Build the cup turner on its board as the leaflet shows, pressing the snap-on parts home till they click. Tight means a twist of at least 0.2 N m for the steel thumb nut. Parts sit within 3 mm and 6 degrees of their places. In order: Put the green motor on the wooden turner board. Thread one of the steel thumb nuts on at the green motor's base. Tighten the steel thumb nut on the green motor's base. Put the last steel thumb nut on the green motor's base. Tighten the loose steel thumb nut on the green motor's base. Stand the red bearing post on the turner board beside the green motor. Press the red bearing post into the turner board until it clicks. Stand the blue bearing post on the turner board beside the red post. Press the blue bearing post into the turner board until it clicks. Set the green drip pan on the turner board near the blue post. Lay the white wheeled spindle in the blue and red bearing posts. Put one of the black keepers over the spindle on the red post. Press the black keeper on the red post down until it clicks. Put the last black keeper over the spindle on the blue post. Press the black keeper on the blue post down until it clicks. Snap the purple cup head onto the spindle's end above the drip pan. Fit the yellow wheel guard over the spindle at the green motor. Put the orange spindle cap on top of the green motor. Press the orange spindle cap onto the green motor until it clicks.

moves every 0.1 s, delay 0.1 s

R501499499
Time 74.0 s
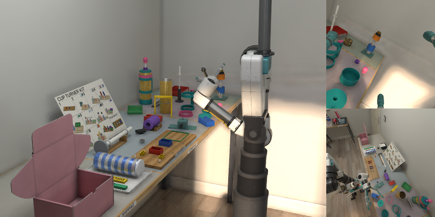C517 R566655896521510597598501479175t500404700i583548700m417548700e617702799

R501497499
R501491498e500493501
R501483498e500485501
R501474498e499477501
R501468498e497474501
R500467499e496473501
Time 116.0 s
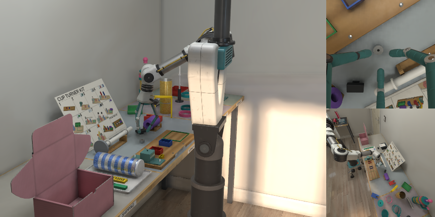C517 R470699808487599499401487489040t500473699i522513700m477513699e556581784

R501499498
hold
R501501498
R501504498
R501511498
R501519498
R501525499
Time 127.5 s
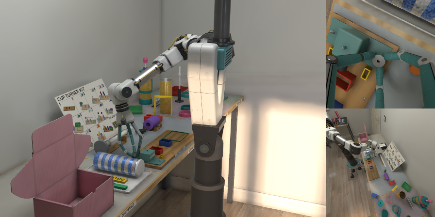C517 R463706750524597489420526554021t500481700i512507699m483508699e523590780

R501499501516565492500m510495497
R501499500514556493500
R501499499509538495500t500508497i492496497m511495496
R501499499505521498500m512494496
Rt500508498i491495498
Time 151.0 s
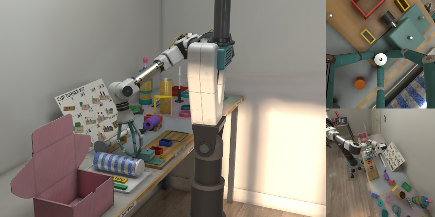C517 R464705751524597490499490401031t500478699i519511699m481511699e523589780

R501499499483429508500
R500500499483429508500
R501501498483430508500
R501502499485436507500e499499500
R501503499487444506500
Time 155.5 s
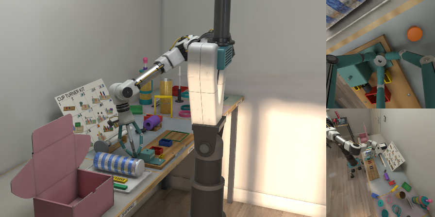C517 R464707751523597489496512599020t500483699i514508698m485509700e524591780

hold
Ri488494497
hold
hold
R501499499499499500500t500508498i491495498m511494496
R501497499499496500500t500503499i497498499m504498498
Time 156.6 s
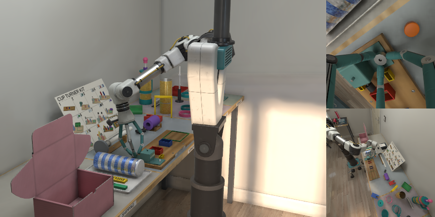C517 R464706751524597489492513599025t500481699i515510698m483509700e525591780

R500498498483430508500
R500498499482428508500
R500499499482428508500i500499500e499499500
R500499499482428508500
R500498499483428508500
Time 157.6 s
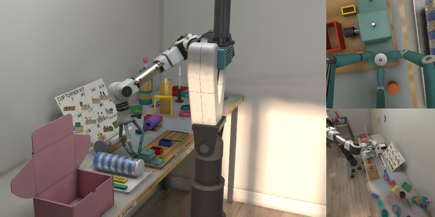C517 R464706751524596490418515445029t500479699i517510698m481511700e523590780

R501499499483428508500
R500498498483427508500t500499500
R500498498482427508500e499499500
R500498498482427508500
R501499499482428508500
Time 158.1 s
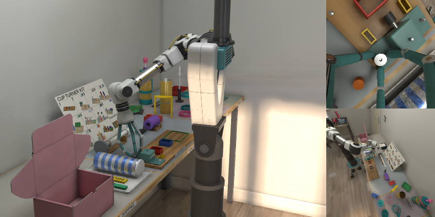C517 R464706751524597490503489401031t500478699i519511699m481511700e523589780

R501499499482428509500e502497501
R501499499482428509500
R500499499482427509500
R501501499483428508500
R501502499484434507500e499499500
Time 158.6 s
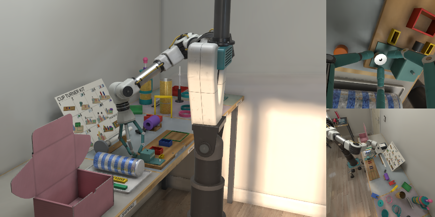C517 R464706751523597490586475456031t500478699i519511699m481511700e524589780

R501503499486443506500
R501502499491461505500
R500501498495479503500
hold
R501499499
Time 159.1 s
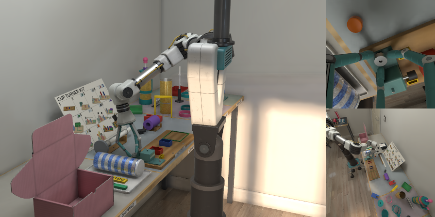C517 R464707751523597489594480527031t500478699i519511699m481511700e523589780

R501499499500499500500
hold
hold
Rt500504500i496498500m505497499
hold
Rt500504500i496498500m505497500
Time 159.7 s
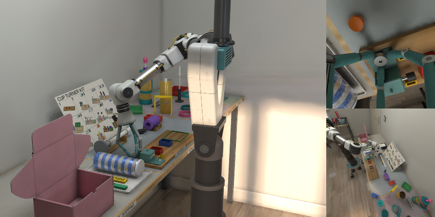C517 R464707751523597489594481529030t500479699i518510699m481511700e523589780

Rt500500501i496497500m500500501
Rt500502499i497498499m502498499
Rt500506498i493496497m508495497
Rt500508497i491495496m511494496
hold
R500498499502506499500
R500498499504515498500i491495497m509494496
R500498499508531497500
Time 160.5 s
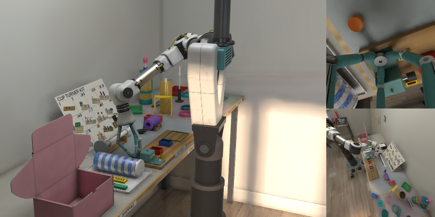C517 R464707751523597490594480526021t500482699i515508699m485509699e523589780

R500498499512549495500e501500500
R500498499515563493500
R500498499517570492500
R500499499518573492500e500501500
R501498499519574492500i489495496m508493497
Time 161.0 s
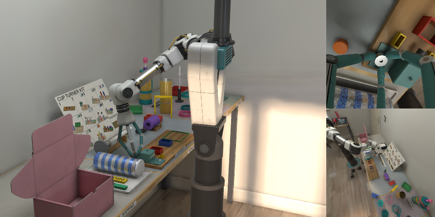C517 R464707751523597489584474453021t500483699i515508700m486510699e523589780

R501498499519575492500
R501498499519575491500e498502499
R501499499518575491500
R501499499518575491500i487496496m506492498
R501499499518575491500e500500500
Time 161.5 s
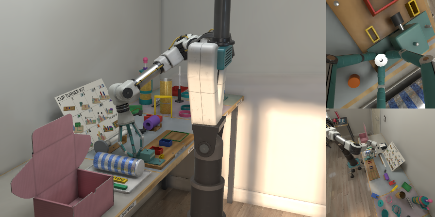C517 R464707751524597490497490401021t500483699i516508700m487509698e523590780

R501499499519575491500
R501499499519574491500
R501499499519574491500t500507498i487496495m507493498
R501499499518575492500e501501500
R501499500518575492500t500508498
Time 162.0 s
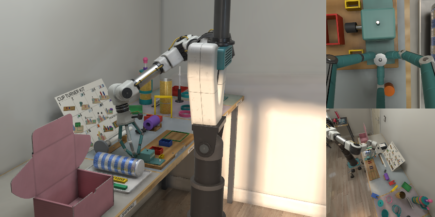C517 R464707751524597490413517453021t500482699i515508699m486508698e523591780

R501499499518574493500t500509497i486495495m509492497
R502500499517571494500t500510497m510492497
R502499499515563497500i485495495e509501502
R503500498513551501500t500511497
R503500498510536503500i486496496
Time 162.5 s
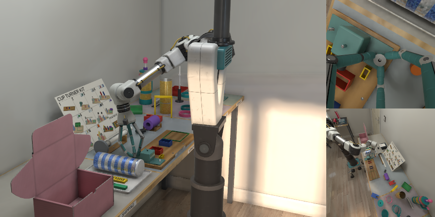C517 R464707751521597490416523549020t500482699i514507698m486508699e525591780

Rt500510497i485497496m509490497
Rt500511497i484499496m507488497
R501500499i483500496m507486496
hold
hold
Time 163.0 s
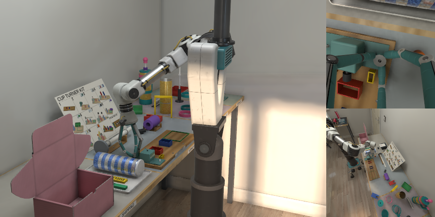C517 R464707751516598492430517569020t500483699i515505698m487511699e529591781

Rt500513495i480499494m511482493
Rt500523491i468493487m523475487
R502500499500502500500t500531487i459488481m532470481
R502500499502508499500t500533486i456487479m534468478
R502500500503515499500t500533485i455487478m536466477
R502500500504521498500
R502499500504524498500i456488479m534465477
R502499500504525498500i454489478m535463476e499499500
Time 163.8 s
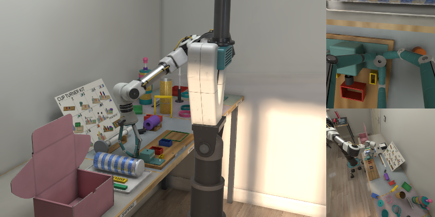C517 R464707750516598493439515578018t500484698i514504697m488511699e529591781

R502500500504525498500t501534485i453489477m535462475
R502500500504525498500
R502499500503524498500i452491477m534461475
R502499500502517498500
Rt501533485i452494478m533458475
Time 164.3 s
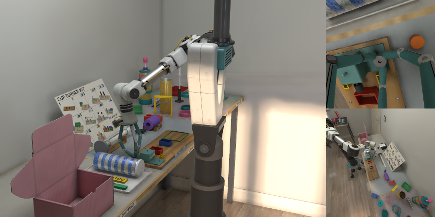C517 R464707750515599493469512594018t500484698i514503697m489512698e529591781

R502499500501504499500
Rt501533485i453496479m531457474
hold
Rt501533485i452497479m531455474
R502499500500499499500t500517493i476495491m520478489
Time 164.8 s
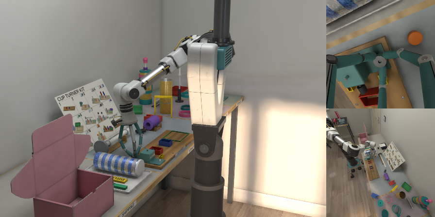C517 R464707750515599493477511597018t500484698i513503697m488512699e529591781

R502499500499495500500t500500501i500499500m501500500
R502499499499492500500t500499500i501500500m499501500
R502499499498490501500t500499500i500502500m498501500
R501500499498490500500t500499499i500502500m498500500
R501500499
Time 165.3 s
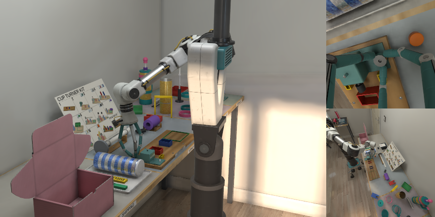C517 R464707751516598492470512595023t500482698i517503698m487514699e529591781

Ri499501500m499500500
Ri498501500
hold
hold
R501497499t500494501i505506500m493502500
R501493499t500488501i510511500m489503500
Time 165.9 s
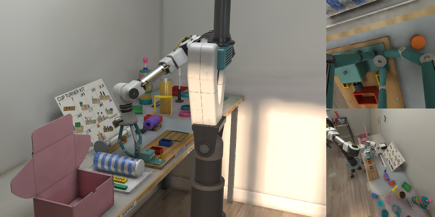C517 R464708751516598492464513592025t500481698i517505698m486514699e529591781

R500486499500498501500i512513501m489502501
R497477499500495502500t500494501i507506501
R490467500499488503500i502501501
R481459500497480505500m499500500
R469455501496470506500m499500500e492483501
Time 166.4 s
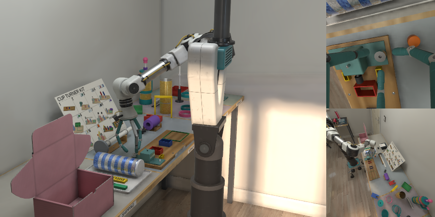C517 R462700751515599493457513589050t500469699i528516699m474516700e531589782

R458455503496464507500
R449458504496460508500
R443462504496458509500
R440466505497457509500
R438470505498457509500e461493489
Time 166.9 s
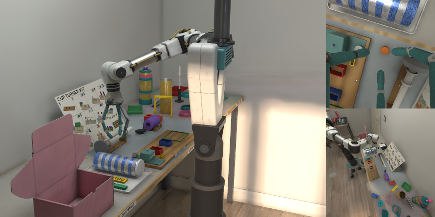C517 R443684753508599492417511555050t500469700i528515699m473516700e524584781

R436474504499457509500e460493487
R435478505499457509500e457495484
R434481505500457510500e457499482
R434486505501457510500e456500479
R435493505502458510500
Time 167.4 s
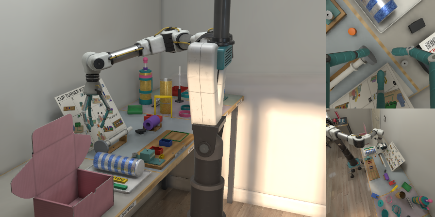C517 R416674755500600492400500498050t500469700i528515699m473516700e507581775

R437501505502459509500
R447513504503463508500
R459523503503468507500
R474528501502477506500
R486526500502486504500
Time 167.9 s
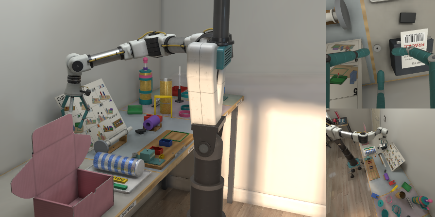C517 R393678757493599493415490448050t500469700i528515699m473516700e490585764

R495518500
hold
hold
R501499498500500501500
hold
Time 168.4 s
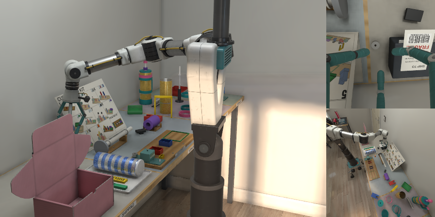C517 R390684757491599493420489441050t500469700i528515699m473516700e487589761

hold
R500499499501498500500t500505500i496498500m505497500
R500501499503497499500
R500508499507493498500t500505500i496498500
R500515499511489497500t500505500i496498500m504497500e487503488
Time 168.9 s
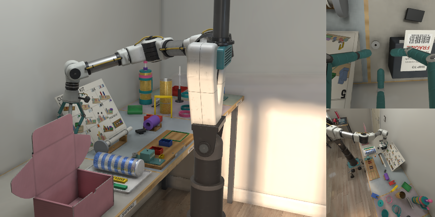C517 R390685757491599494421490439041t500473700i524514699m477513700e487589761

R500524499513486497500i496498500m503498500
R499529499513486497500t500501500i500501500m501499500
R500529499511489497500t500505499i494497499m507496498
R500525499508493498500t500501500i498499500m501500500
R501516498504496499500t500500501m499500500
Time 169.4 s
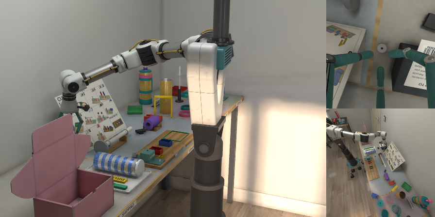C517 R390695759495599509433504426029t500479699i519511699m483510699e482592756

Rt500498501m497502501
hold
hold
hold
R501502499
R501507499
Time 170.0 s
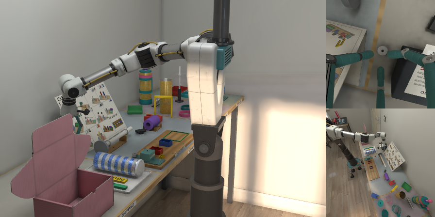C517 R390699759496599511434506425031t500478700i519511699m481511700e480594754

R500516499501500500500
R500524499
R500528499
R501527499
R501522498
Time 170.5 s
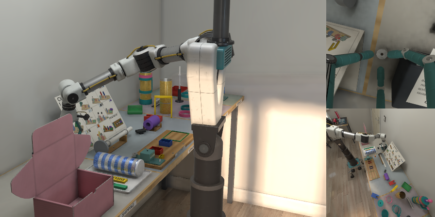C517 R390706759496599512434506425031t500478700i519511699m481511700e479599751

R501515499e494509490
R501509499
hold
hold
hold
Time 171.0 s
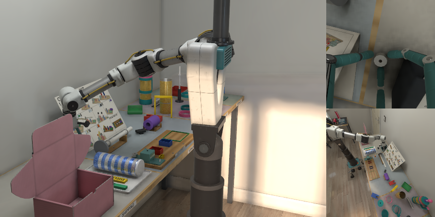C517 R390713759496599512434506425031t500478700i519511699m481511700e478602748

hold
Rt500506500i497498501m504497500
hold
Rt500506499i496498500m504497500
Rt500502500i499499500m505497500
Rt500504499i496497499m504498499
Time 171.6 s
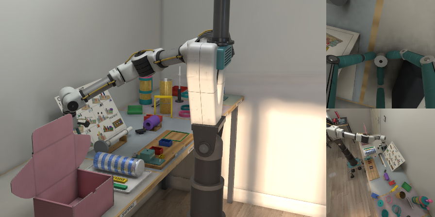C517 R390713759496599512434506425023t500483700i517510700m484509700e478602748

R501498498t500508498i490494497m509495497
Rt500512496i486492495m511493495
Rt500509497i489494496m509494496
R501497499
R501495499
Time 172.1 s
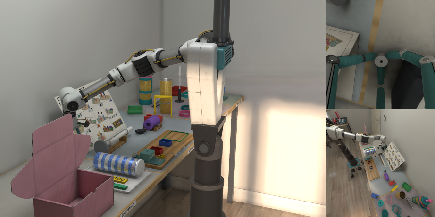C517 R390713759496599512434506425021t500485699i516509700m485509699e478602748

R501490499i489493496m510494496
R501483499
R501472498m510493496
R501460498t500509497i488493495
R501448499
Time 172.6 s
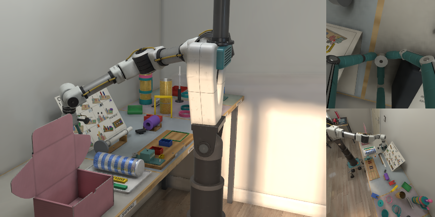C517 R390707759496599512434506425021t500485699i516509700m486509699e479600750

R501440499i487493495m511493496e506468516
R502440499
R502447498m512493496
R502461498t500510497
R501477498i487492495
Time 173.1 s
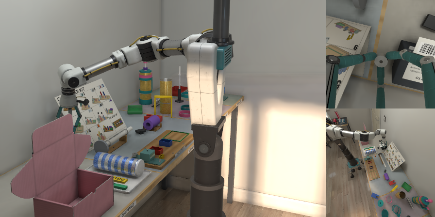C517 R390685759495599512434506425020t500485699i515509699m485509699e482588757

Rm513492495
Ri486491495
hold
Rt500511497
Rm514492495
B496495500
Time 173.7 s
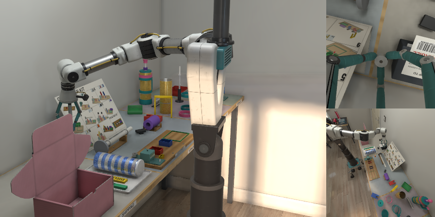C517 R390682759496599512434506425020t500485699i515509699m486509699e482585758

R501498499 B490486500
B482475500
B476466500
B470458500
B466453501
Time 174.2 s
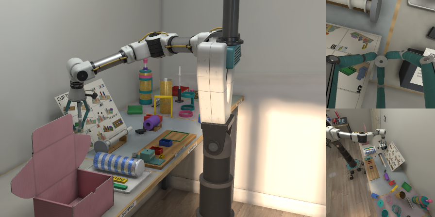C517 R401681766496599512434507425020t500485699i515509699m486509699e492585765

B463450501
B462449500
B462449500
Ri485492495m513491495 B464452500
B468456500
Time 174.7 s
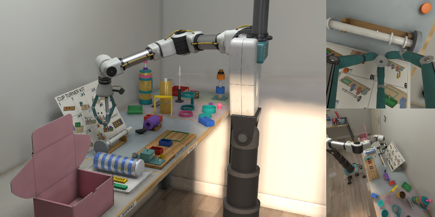C517 R430682787496599512434506425020t500485699i515509699m486509699e519585785

B473463500
B478471500
B485480500
B493489500
hold
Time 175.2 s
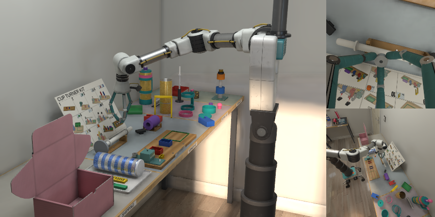C517 R446682799495599512434506425020t500485699i515510699m485508699e537585797

hold
hold
hold
hold
hold
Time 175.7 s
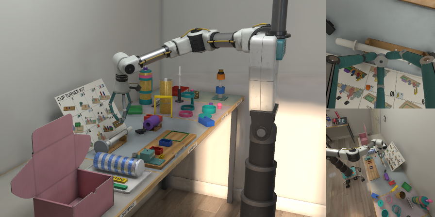C517 R445681798496599512434506425020t500485699i515510699m485508699e538585798

hold
hold
hold
hold
R502495497500499500500i486490495m514492495
R505491494500497500500
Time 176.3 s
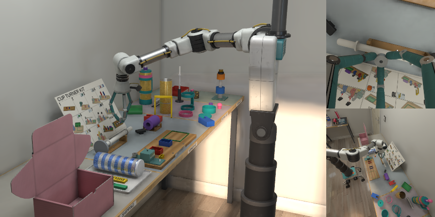C517 R446682799496599512434506425020t500485699i515510699m485508699e538585799

R510485487500494500500
R517482477500491500500
R527481465500487500500
R535484455499484499500
R541490448499481499500e522493517
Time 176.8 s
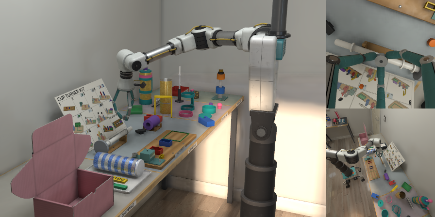C517 R452676791494599511443506418020t500485699i516509700m486509699e542583803

R543496443499480499500i485492494e519494514
R544503442499480500500
R544509441499481500500
R544513442500481499500
R544517442500480499500
